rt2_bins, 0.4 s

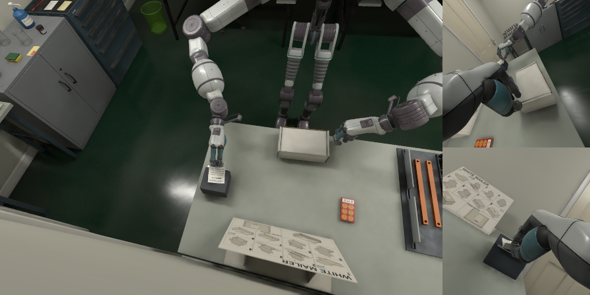R 887 -369 104, 64 6 -77, 77 6 64, 0, tips 22 48 152, 30 64 154, 6 72 154. L 703 146 156, 4 -17 -98, -22 96 -17, 8, tips 22 -44 153, 30 -72 155, 6 -72 154. Base. Camera 1292 -138 1094, -43 -21 -88, -24 96 -12

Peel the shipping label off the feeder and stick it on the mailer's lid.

0 120 128 144 128 128 128 255 128 128 128 128 128 128 128 128 128 128 128 128 128 128 128 238 128 128 128 128 128 128 128 128 128 128 128 128
